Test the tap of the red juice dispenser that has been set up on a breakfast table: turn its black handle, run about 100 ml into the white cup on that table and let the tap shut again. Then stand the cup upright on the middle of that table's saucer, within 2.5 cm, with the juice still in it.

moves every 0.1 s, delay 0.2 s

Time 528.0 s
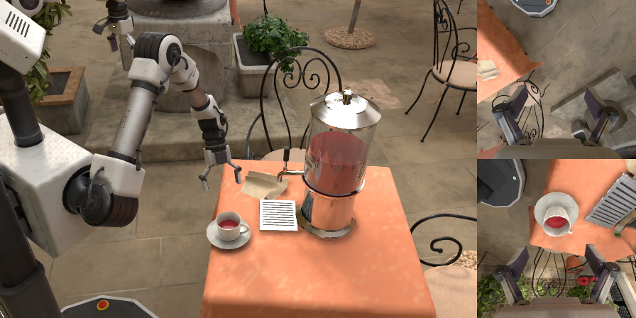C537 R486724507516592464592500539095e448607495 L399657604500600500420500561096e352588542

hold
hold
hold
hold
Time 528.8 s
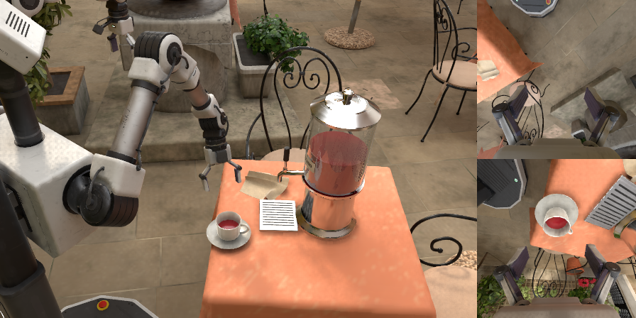C537 R486724507514593466592500539095e449607495 L399658604500600500420500561096e352588542

hold
hold
hold
hold
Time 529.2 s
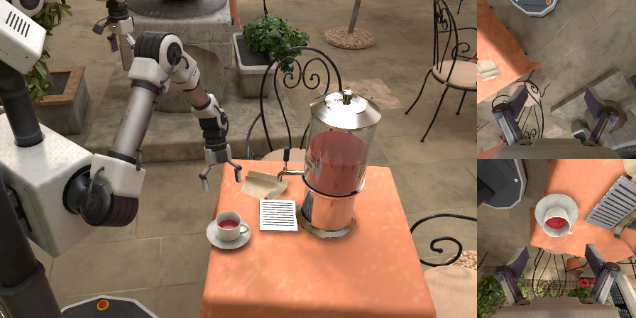C537 R486724507514593466592500539095e449607495 L399658604500600500420500561096e352588542

hold
hold
hold
hold
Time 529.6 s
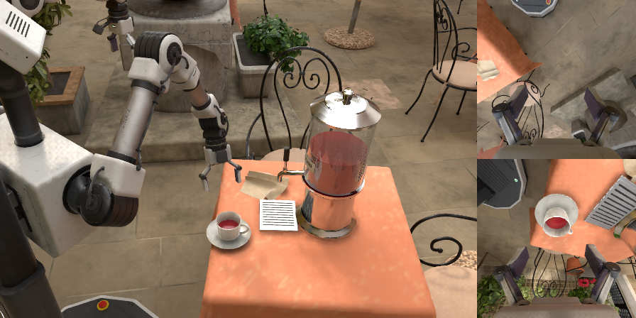C537 R486724507514593466592500539095e449607495 L399658604500600500420500561096e352588542

done
